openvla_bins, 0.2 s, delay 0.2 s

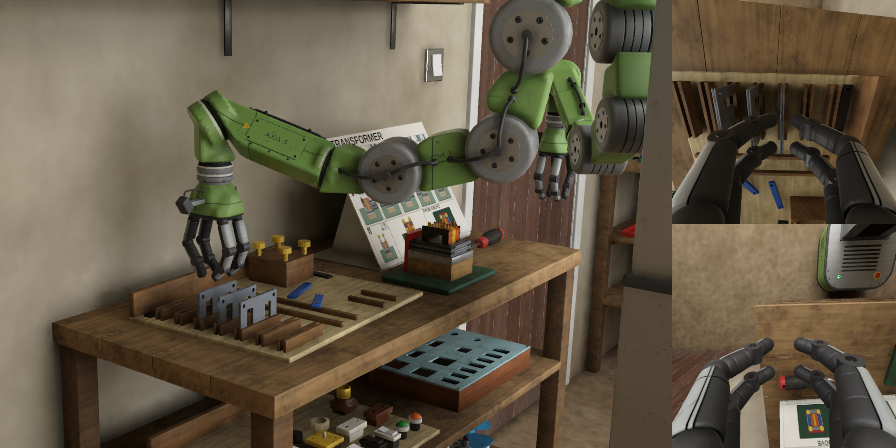R 493 -70 2142, -2 97 22, -60 17 -78, 22, tips 19 -19 147, 18 19 146, -18 19 147, -18 -19 146. L -202 75 1592, -2 98 22, -84 -13 53, 14, tips 19 15 147, 18 -15 147, -18 -15 147, -18 15 147. Base. Camera 536, 2 -97 -22

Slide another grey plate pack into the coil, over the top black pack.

128 128 128 128 128 128 44 128 128 128 128 128 128 128 128 128 128 128 128 128 135 130 128 128 128 29 128 128 128 128 128 128 128 128 128 128 128 128 128 128 128
